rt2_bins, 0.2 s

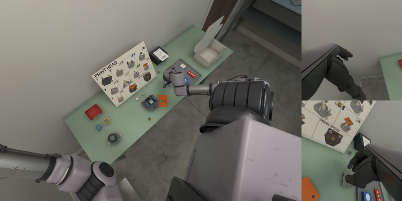R 266 -540 958, -6 -7 -100, 70 -71 1, 17, tips 15 31 124, 22 63 125, 5 63 125, -11 40 66, -27 38 59. L 607 140 1349, 0 0 -100, -100 0 0, 96, tips 15 12 123, 26 -105 124, 5 -106 125, -16 -106 122, -40 -102 103. Base. Head -66 68. Camera 183 -52 1764, 15 -34 -93, -92 -40 0

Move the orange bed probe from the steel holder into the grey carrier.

0 113 100 125 137 122 111 210 128 128 128 128 128 128 128 128 128 128 128 128 128 128 128 128 128 128 128 128 128 0 128 128 128 128 128 128 128 128 128 128 128 128 128 128 128 128 128 128 128 128
